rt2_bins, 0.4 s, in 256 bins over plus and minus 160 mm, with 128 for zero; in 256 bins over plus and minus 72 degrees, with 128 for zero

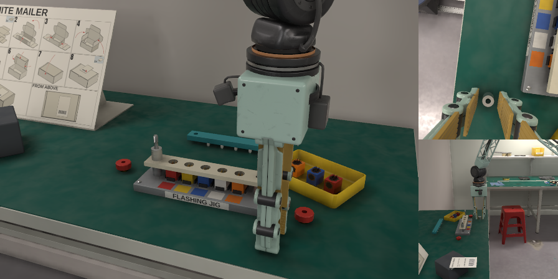R 633 -544 29, 0 0 -100, 100 0 0, 37. Camera 109 -652 416, 84 33 -42, 36 -93 -1

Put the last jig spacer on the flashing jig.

0 128 128 128 128 128 128 230
